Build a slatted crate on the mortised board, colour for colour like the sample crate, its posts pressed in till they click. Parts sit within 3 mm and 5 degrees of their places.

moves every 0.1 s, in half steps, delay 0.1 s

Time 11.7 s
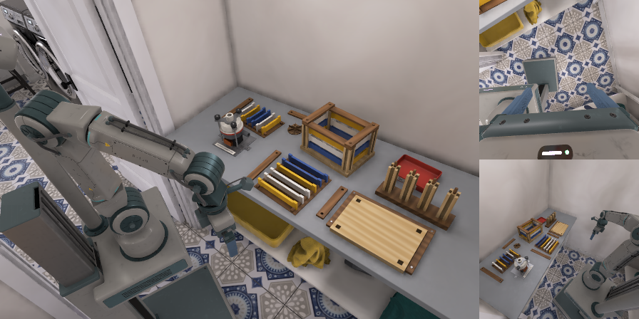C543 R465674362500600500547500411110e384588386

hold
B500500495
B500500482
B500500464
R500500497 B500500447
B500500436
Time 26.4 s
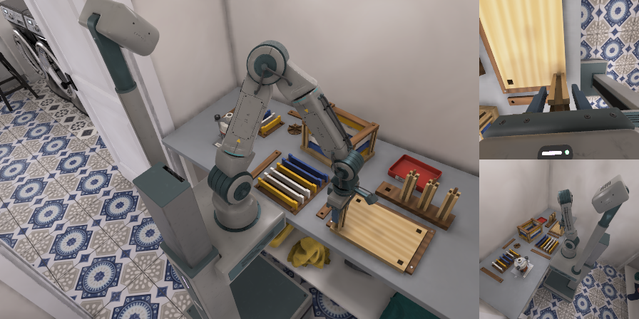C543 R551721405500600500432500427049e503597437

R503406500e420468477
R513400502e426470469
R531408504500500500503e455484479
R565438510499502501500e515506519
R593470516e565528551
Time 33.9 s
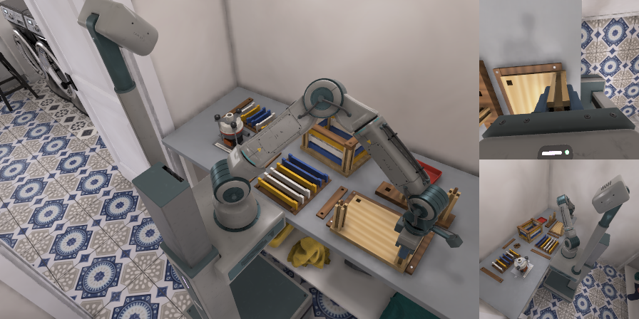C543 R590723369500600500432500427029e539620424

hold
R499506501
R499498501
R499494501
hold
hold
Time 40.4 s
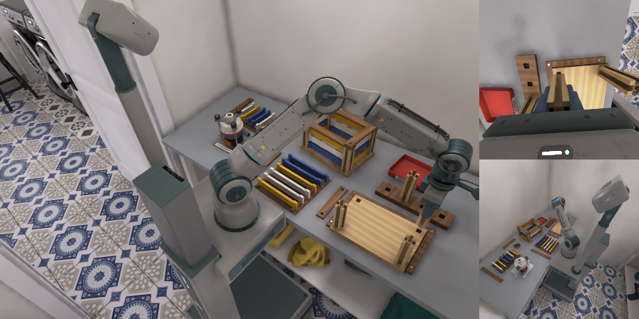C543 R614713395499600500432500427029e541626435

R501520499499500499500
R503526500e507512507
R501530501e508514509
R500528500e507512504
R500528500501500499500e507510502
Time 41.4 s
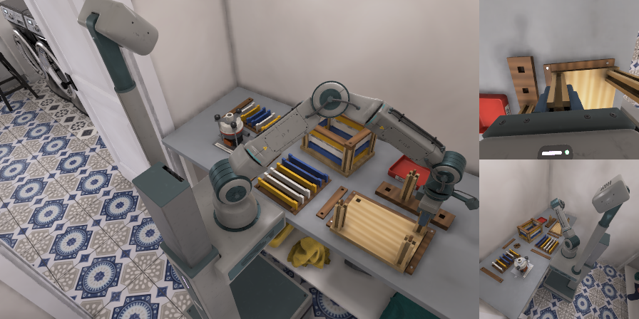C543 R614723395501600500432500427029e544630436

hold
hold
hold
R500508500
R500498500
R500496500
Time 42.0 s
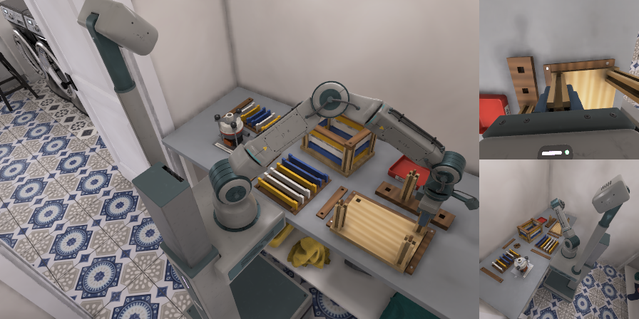C543 R614724395501600499432500426029e544630436

hold
hold
R500498500500500500520
hold
R499486501
R500468500
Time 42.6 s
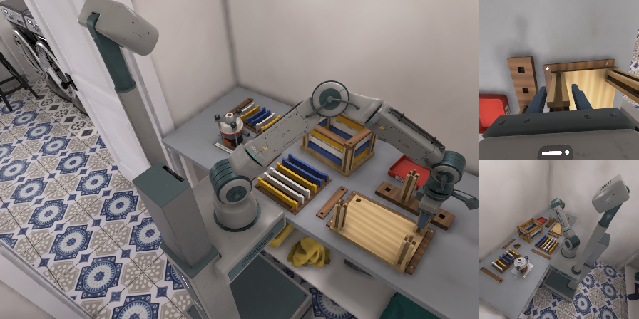C543 R614723395501600499432500426049e544630436

R500440500
R499416501
R498404507
R500406514
R502430542501502501500
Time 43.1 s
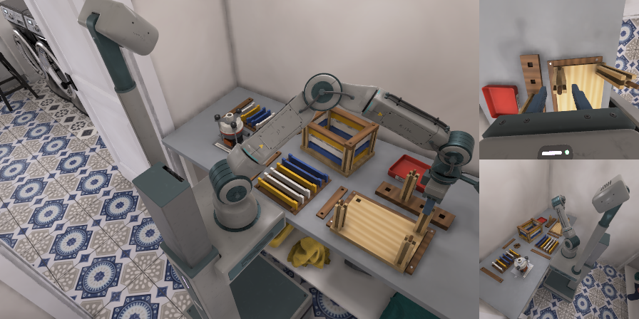C543 R614704396501600500432501426049e539623436

R503458575501504501503e479492536
R502482598499504501500
R503492602499504501500
R503500599501506501500
R505506592
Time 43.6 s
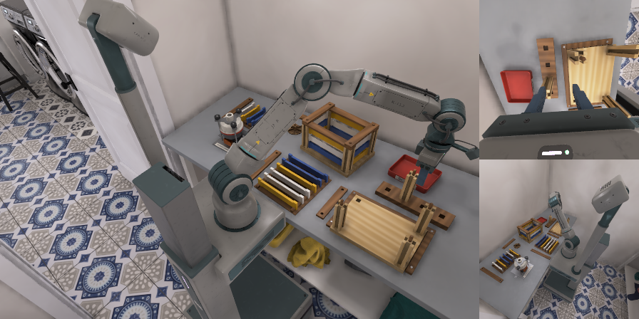C543 R615696417500600500430500429052e534620444

R503514567500502500500
R502520537
R500516511
hold
R500500500
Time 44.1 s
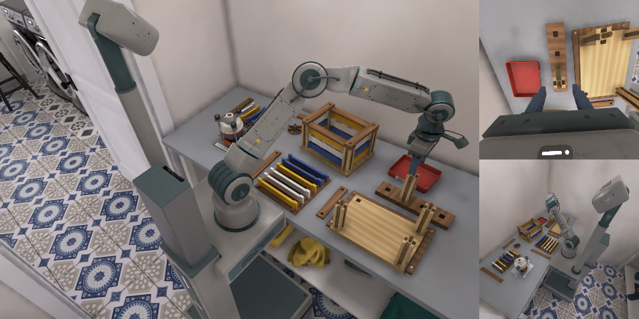C543 R615699429500600500429500430052e532622451

hold
R501502499
R500512500
R500528500
R500554500
R500574500
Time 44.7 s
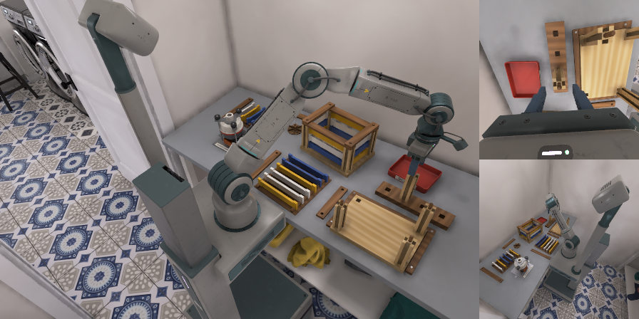C543 R615702429500600500429500430052e533623451

R500582500e520530512
R500576500501500499500e520530512
R500558500
R500538500
R500516500
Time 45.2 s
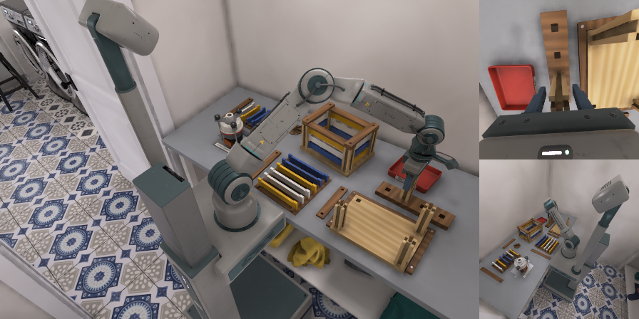C543 R615720429500600500429500430052e537629453

hold
R500500500
R499500501500500500460
R499500501500500500460
R500500500500500500461
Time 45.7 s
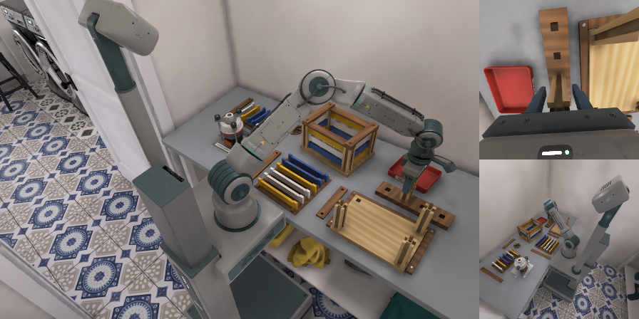C543 R615723429500600500429501430039e538630453

hold
hold
hold
R500486500
R496470501
R476456501
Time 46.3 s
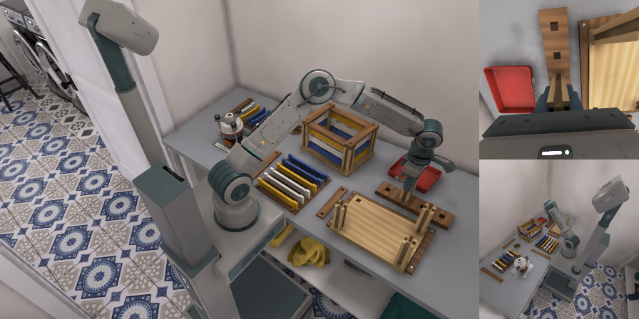C543 R615722429500600500429500430029e538630453

R452452502500498500500
R425466503
R409484504499496501500
R402496505
R402498505501496501500
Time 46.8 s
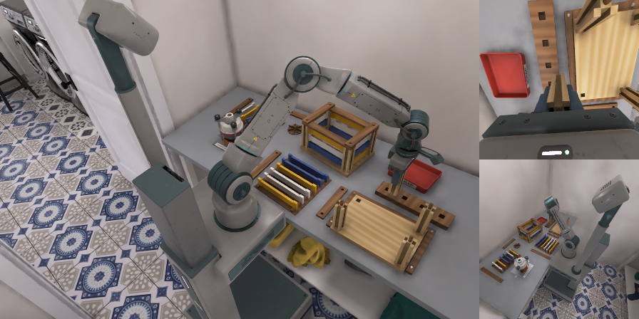C543 R601713429501600500430501429029e525617455

R404498503501496501500e432452501
R411498502
R432500504499498501500
R455500502
R477500499
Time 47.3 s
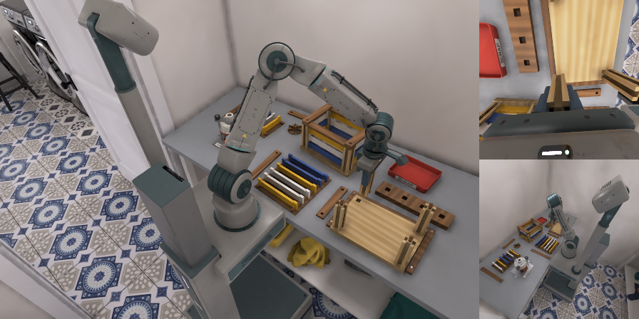C543 R578713430501600500432501427029e509605454

hold
hold
hold
hold
R503512500
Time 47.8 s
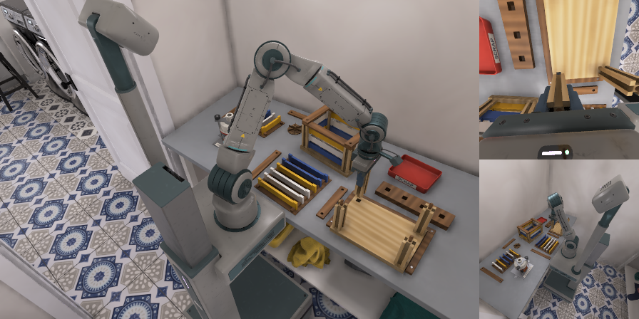C543 R575713430500600500432500427029e507604454

R503524500
R501532501
R499532501
R500532500
R500532500
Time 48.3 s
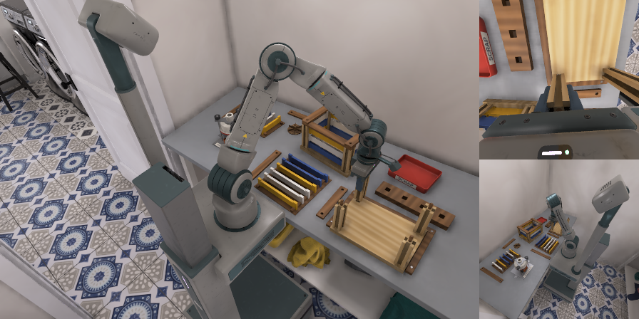C543 R575720430500600500432500427029e510607455

R500528500
R500524500
R500518500
hold
hold
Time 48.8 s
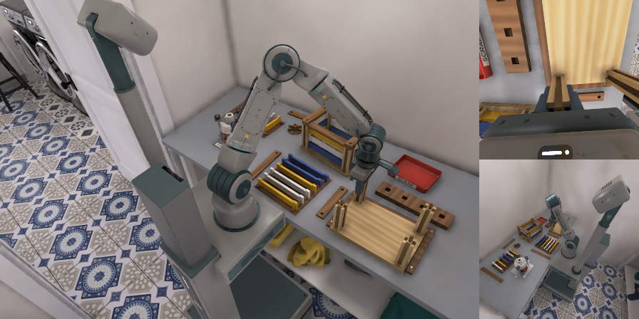C543 R575723430500600500432500427030e513609456

hold
R500506500
R500498500
R500496500
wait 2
R500498500500500500520
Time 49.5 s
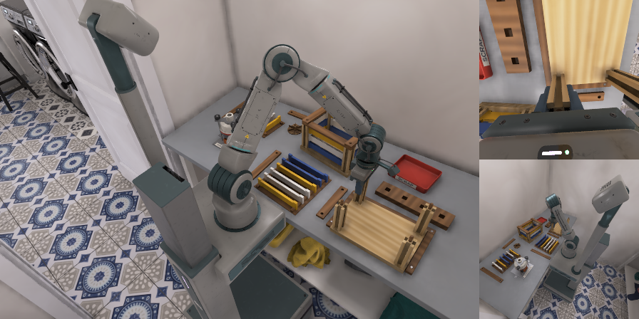C543 R575723430500600500432500427029e513608455

hold
R500486500
R500468500
R500436500
R499412501
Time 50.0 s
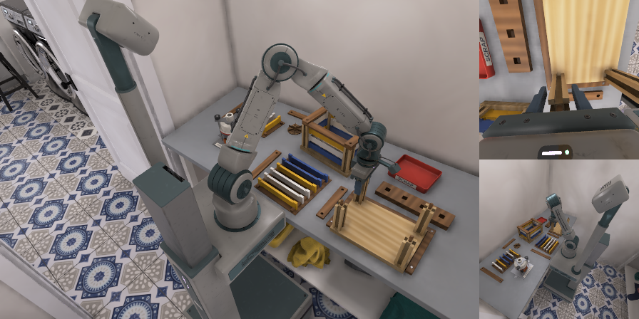C543 R575720430500600500432500427049e511607455

R496400501e444466485
R488404508
R467438529500502500500
R445478550500504500475
R431516561
